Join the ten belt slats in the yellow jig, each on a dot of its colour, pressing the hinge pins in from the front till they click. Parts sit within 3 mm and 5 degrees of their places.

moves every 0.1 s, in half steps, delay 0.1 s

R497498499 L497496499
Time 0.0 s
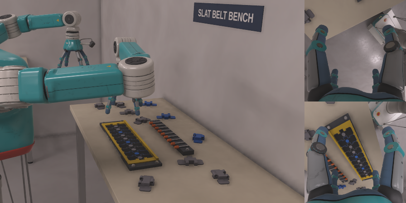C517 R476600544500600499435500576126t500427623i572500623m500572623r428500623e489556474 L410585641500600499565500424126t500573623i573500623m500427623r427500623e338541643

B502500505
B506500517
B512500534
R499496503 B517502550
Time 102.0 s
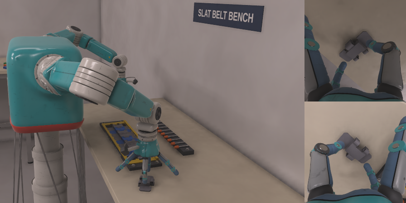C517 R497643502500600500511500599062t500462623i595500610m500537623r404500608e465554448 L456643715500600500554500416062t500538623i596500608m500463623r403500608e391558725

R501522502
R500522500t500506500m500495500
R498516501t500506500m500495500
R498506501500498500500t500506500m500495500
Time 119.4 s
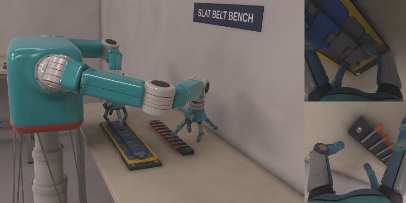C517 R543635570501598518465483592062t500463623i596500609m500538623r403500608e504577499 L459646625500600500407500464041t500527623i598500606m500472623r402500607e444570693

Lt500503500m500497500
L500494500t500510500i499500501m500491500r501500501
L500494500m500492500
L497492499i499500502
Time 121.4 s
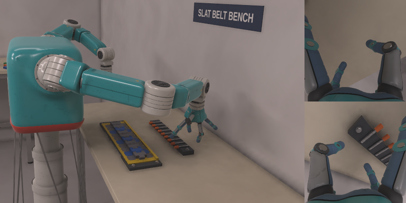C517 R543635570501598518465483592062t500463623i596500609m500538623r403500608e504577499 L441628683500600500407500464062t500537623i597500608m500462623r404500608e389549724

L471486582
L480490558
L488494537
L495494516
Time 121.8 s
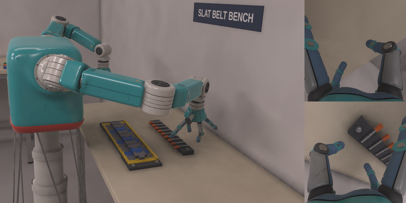C517 R543635570501598518465483592062t500463623i596500609m500538623r403500608e504577499 L436626699500600500407500465062t500537623i597500608m500462623r404500608e374545723

L497496505500500500500
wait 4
L499498498
hold
L499498498
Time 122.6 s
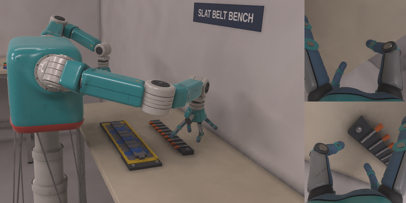C517 R543635570501598518465483592062t500463623i596500609m500538623r403500608e504577499 L436626700500600500406500465062t500537623i597500608m500462623r404500608e372545723

hold
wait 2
B496500500
B483500500
B469500500
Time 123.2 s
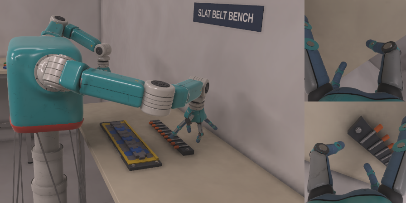C517 R542635569501598518466483592062t500463623i596500609m500538623r403500608e503577499 L435626700500600500406500465062t500537623i597500608m500462623r404500608e372545723

B461500500
B462500500
B471500500
hold
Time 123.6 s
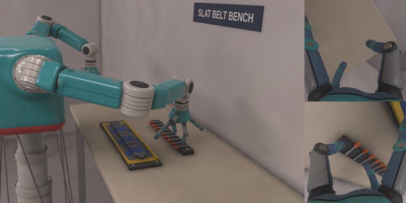C517 R526634563501598518465483592062t500463623i596500609m500538623r403500608e489577494 L419626694501600500406501465062t500537623i597500608m500462623r404500608e358545718

hold
hold
hold
hold
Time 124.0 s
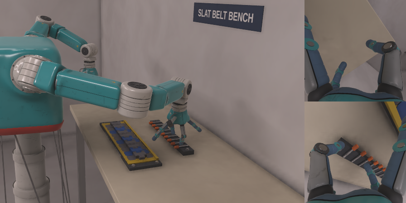C517 R526635563501598518465483592062t500463623i596500609m500538623r403500608e486577493 L418626694500600500406500465062t500537623i597500608m500462623r404500608e355545717

hold
hold
R499512503t500505500m500495500
R497524505t500512500m500488500
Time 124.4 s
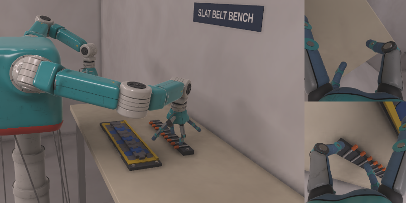C517 R525635563501598518465483592061t500463623i596500609m500538623r403500608e486577493 L418626694500600500406500465062t500537623i597500608m500462623r404500608e355545717

R497532505m500488500
R500530506t500512500m500488500
R499516504t500504499m500494498r501500501
R498504501t500513495i497500503m500481492r504500503
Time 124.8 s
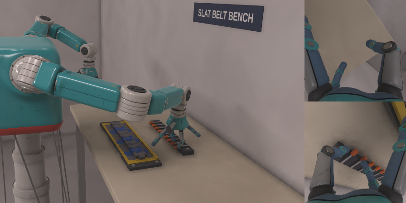C517 R525642565501598518466483592035t500477623i596500609m500525623r403500608e486580495 L418626694500600500406500465062t500537623i597500608m500462623r404500608e355545717

Rt500503499i501500500m500496498r501500500
Rt500510496i497500502m500485494r503500502
Rt500496503i501500499m500506504r497500498
Rt500503499i500500499m500495499r500500501
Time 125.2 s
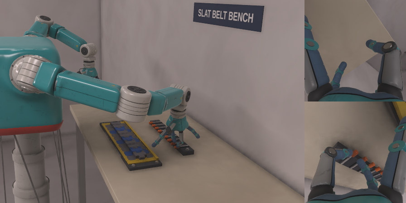C517 R525642565501598518465483592014t500485620i593500611m500512618r406500610e486581495 L418626694500600500406500465062t500537623i597500608m500462623r404500608e355545717

R497496499t500494503m500508504r498500499
Rt500496502i503500497
hold
Ri503500497
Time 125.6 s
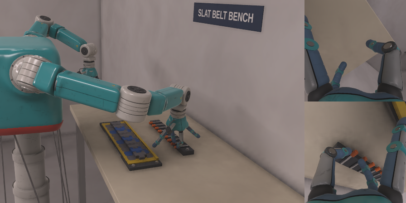C517 R525642564501598518465483592025t500480623i592500612m500518622r404500609e486581495 L418626694500600500406500465062t500537623i597500608m500462623r404500608e355545717

hold
hold
R498508501t500505500i505500496m500496501
R499518503
R497518505t500505500m500495500
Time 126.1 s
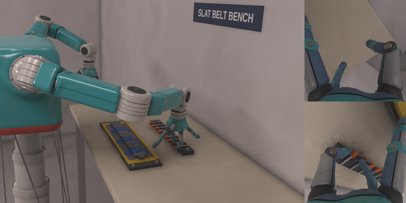C517 R525644565501598518465483592024t500482623i593500612m500519623r405500609e486581495 L418626694500600500406500465062t500537623i597500608m500462623r404500608e355545717

R499510503t500505500m500494500
R498504501t500505500m500494500
Rt500505500m500494500
Rt500505500m500494500
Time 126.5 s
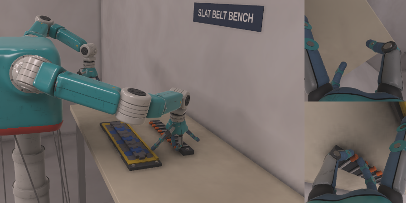C517 R525646565501598518465483592011t500488623i596500609m500513624r405500609e486583496 L418626694500600500406500465062t500537623i597500608m500462623r404500608e355545717

Rt500501500m500497499
Rt500504497i499500500m500492495
Rt500508495i497500502m500488492r502500502
Rt500510494i494500505m500486492r506500505
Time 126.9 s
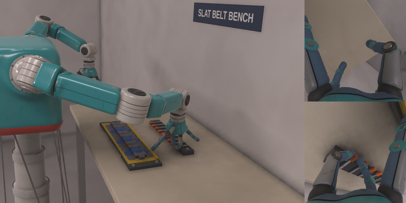C517 R525646565501598518465483592008t500489623i593500611m500510623r405500610e486583496 L418626694500600500406500465062t500537623i597500608m500462623r404500608e355545717

Ri495500504m500488493r507500506
Ri496500503r507500505
Ri497500502r505500504
R500492500r504500502
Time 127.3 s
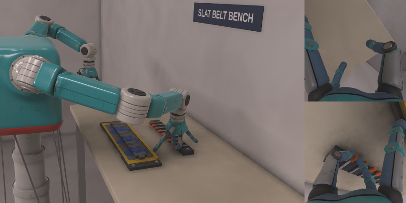C517 R525646565501598518465483592007t500489623i587500616m500510623r413500616e486583496 L418626694500600500406500465062t500537623i597500608m500462623r404500608e355545717

R500488500
R499480498
R495474497
R483464493i501500499r497500498
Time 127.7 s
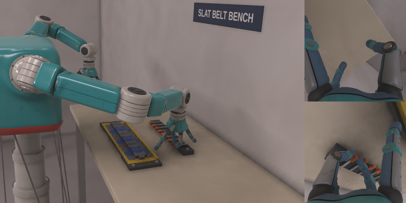C517 R525644565501598518465483592007t500489623i583500619m500510623r419500620e486582496 L418626694500600500406500465062t500537623i597500608m500462623r404500608e355545717

R464460486498500501500
R440468475496500499500
R418480467495500497500
R406490460493500498500e484484442
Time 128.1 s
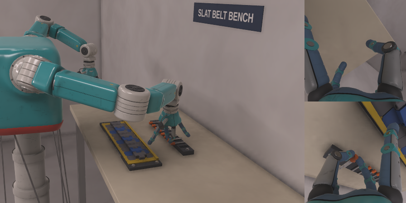C517 R516637561502599516465486593007t500489623i580500620m500510623r418500620e485578489 L418626694500600500406500465062t500537623i597500608m500462623r404500608e355545717

R403494459491500499500e484482448
R402498459491500497500
R402500459491500497500
R402498459491500499500
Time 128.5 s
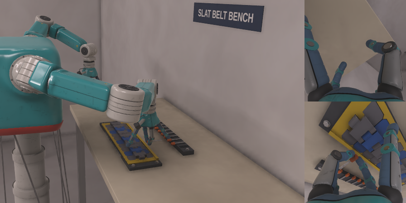C517 R495637553504599510465492593007t500489623i580500621m500510623r418500619e481575478 L418626694500600500406500465062t500537623i597500608m500462623r404500608e355545717

R404498461491500499500
R416502465493498498500
R433506473496498499500
R449514478496500499500
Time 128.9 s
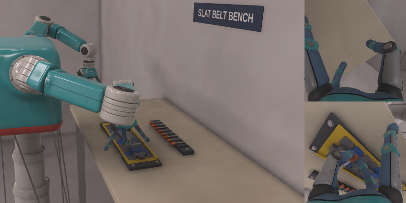C517 R476637545506600505465498593007t500489623i580500621m500510623r418500619e478575472 L418626694500600500406500465062t500537623i597500608m500462623r404500608e355545717

R460520485
R474522489498500501500
R486520494
R493512498
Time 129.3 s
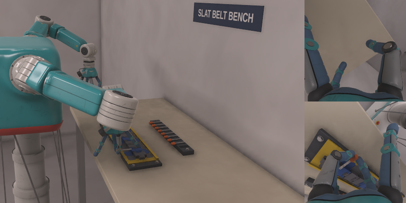C517 R469641542506600503465500594007t500489623i580500621m500510623r418500619e477578470 L418626694500600500406500465062t500537623i597500608m500462623r404500608e355545717

hold
hold
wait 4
R502498499
hold
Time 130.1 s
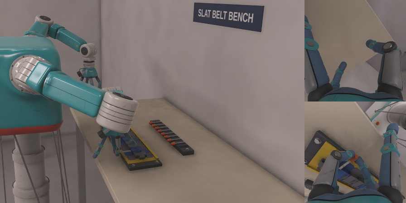C517 R469643542506600503465500594007t500489623i580500621m500510623r417500619e476579470 L418626694500600500406500465062t500537623i597500608m500462623r404500608e355545717

hold
Rt500510494m500489494
Ri502500499
hold
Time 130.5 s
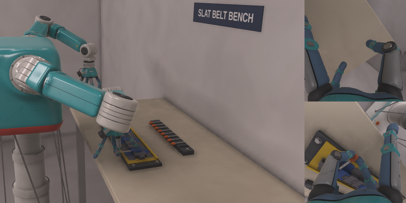C517 R469643542506600503465500594007t500490623i580500621m500510623r417500619e476579470 L418626694500600500406500465062t500537623i597500608m500462623r404500608e355545717

Rt500509495m500488494
Ri502500499
Ri502500499
Ri502500499m500487493
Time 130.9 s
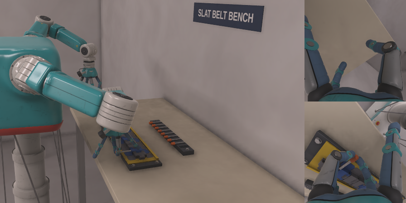C517 R469643542506600503465500594007t500490622i582500619m500511623r417500619e476579470 L418626694500600500406500465062t500537623i597500608m500462623r404500608e355545717

Ri502500499
Ri502500499
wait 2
R497506499499500498500
R499514498
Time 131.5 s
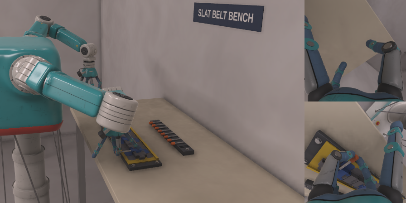C517 R469643542506600503465500594007t500491622i584500618m500511623r417500619e476579470 L418626694500600500406500465062t500537623i597500608m500462623r404500608e355545717

R502514499
R503506501
R503502501
R505500503i502500499r498500499
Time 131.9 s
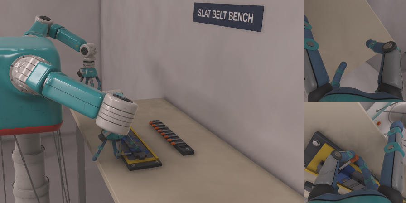C517 R469645542507600502465500594007t500491622i585500618m500511623r417500619e476580470 L418626694500600500406500465062t500537623i597500608m500462623r404500608e355545717

R505500503
R507500502i502500499r498500499
R507498502i502500498r498500499
R509498503r498500499
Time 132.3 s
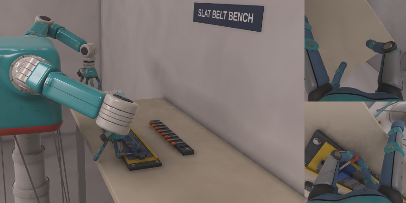C517 R471646542507600502465500594007t500491622i586500617m500511623r414500617e476581470 L418626694500600500406500465062t500537623i597500608m500462623r404500608e355545717

R512498505
R512498505
hold
hold
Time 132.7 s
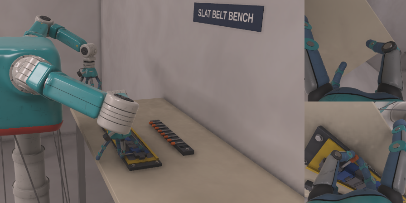C517 R473646543507600502465500594007t500491622i587500615m500511623r414500617e477580471 L418626694500600500406500465062t500537623i597500608m500462623r404500608e355545717

hold
R500498500
Rt500506497i504500497m500490495
Rt500502499i501500499m500497499
Rt500499500i499500500m500501500r499500500
Rt500498500m500502500
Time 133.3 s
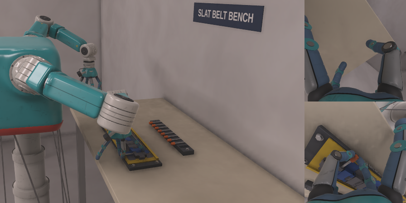C517 R473646543507600502465500594008t500490623i589500614m500511624r414500617e477580471 L418626694500600500406500465062t500537623i597500608m500462623r404500608e355545717

Rt500497500i499500501m500503500
Rt500496500m500504500r501500501
Rt500492500i504500498m500508499r497500498
Ri506500496r492500494
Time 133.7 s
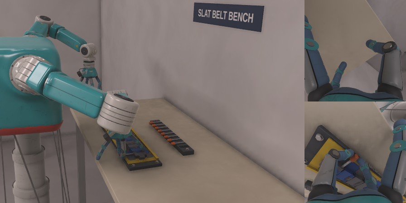C517 R473646543507600502465500594016t500486623i588500615m500515624r413500616e477580471 L418626694500600500406500465062t500537623i597500608m500462623r404500608e355545717

Ri506500495m500505500r491500493
Ri504500496
R497496499i503500497
R487496493i502500498
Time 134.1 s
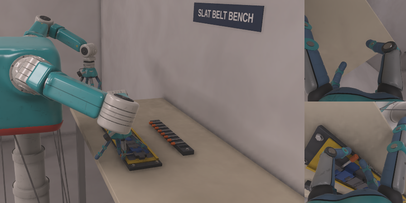C517 R473646543507600502465500594027t500480623i592500612m500521623r406500610e477580471 L418626694500600500406500465062t500537623i597500608m500462623r404500608e355545717

R479496488t500499501i502500498
R483496480496506499500
R493494477493512498500i502500498
R500492479491514497500i502500498
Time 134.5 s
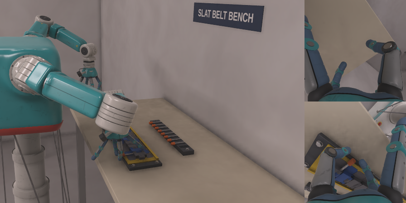C517 R470645540507600500467502595028t500479623i591500613m500521623r405500610e476580470 L418626694500600500406500465062t500537623i597500608m500462623r404500608e355545717

R505492484491514499500
R511494495496508499500
R518496503i504500497r498500498
R522498510
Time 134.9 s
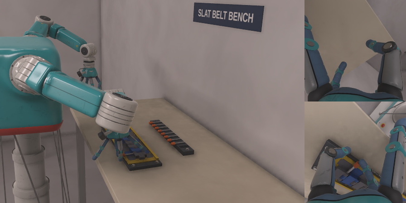C517 R472644538508600495475507597028t500479624i590500614m500521623r405500610e476579470 L418626694500600500406500465062t500537623i597500608m500462623r404500608e355545717

R526498511
R531498511i503500497
R533498513i503500497
R540496515i503500497
